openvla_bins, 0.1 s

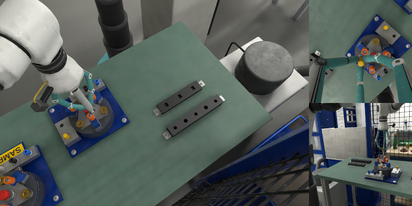R -182 10 604, 6 43 90, -66 -65 36, 9, tips 0 -9 198, 9 6 199, -10 6 198. Base. Camera 742, -1 -41 -91

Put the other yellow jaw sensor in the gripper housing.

110 128 126 128 128 128 0 128 128 128 128 128 128 128 128 128 128 128 128
